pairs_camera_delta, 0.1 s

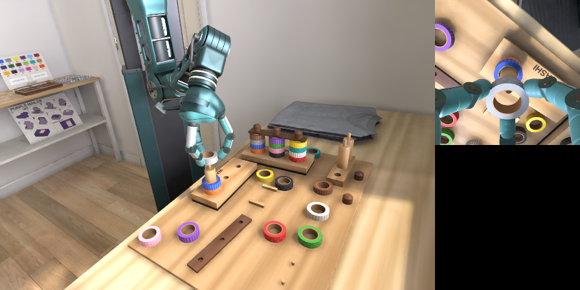R -23 22 631, 9 89 45, 48 -43 76, 40, tips 0 -28 152, 24 14 152, -25 14 152. Base. Camera 436, -10 -89 -45

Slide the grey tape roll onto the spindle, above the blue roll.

position x=+1 y=+1 z=+1 rotation rx=+0.2 ry=+0.1 rz=-0.2 grip=-15 thumb thumb_x=+0 thumb_y=+8 thumb_z=-3 index index_x=-10 index_y=-6 index_z=-3 middle middle_x=+10 middle_y=-5 middle_z=-3 | base forward=+0 left=+0 turn_left=+0.0
